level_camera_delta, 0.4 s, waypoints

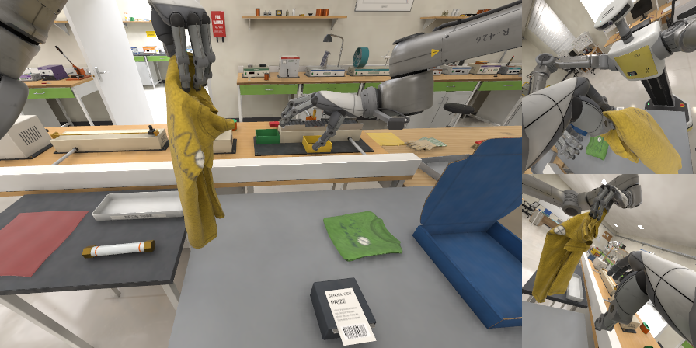R 101 220 480, -55 82 16, -79 -57 24, 89, tips 10 -1 134, 25 103 135, 7 103 135, -12 104 132. L -126 79 387, 6 100 -6, -68 9 73, 0, tips 17 -39 135, 25 -54 136, 5 -55 137, -11 -51 131. Base. Head -3 35. Camera 642, 0 58 81, 100 0 0

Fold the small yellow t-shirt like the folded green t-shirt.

R499500500500500500500t501501500i500499500m500500500r500500500 L500500500500500500500t506457477i492526486m499515491r500500500 B500500500
